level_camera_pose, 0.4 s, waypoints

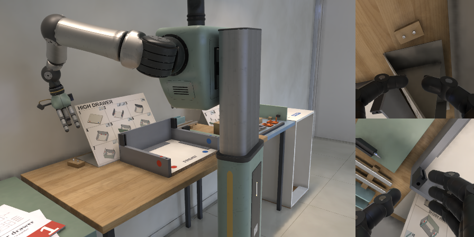R -16 311 1573, 0 100 0, 1 0 -100, 36, tips 0 -28 145, 23 26 147, 0 26 146, -23 26 146. L -495 331 1286, 16 98 10, -48 -1 87, 15, tips 0 17 129, 23 -103 129, 0 -15 131, -23 -102 129. Base. Camera 521, -1 24 97, 100 4 0
R496578643500600500501500400036t500500500i500500500m500500500r500500500 L376583571516598510452499587015t500500500i500500500m500500500r500500500 B500500500

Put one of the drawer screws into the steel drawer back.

L377623571517598510452499588015t500501500r500500501
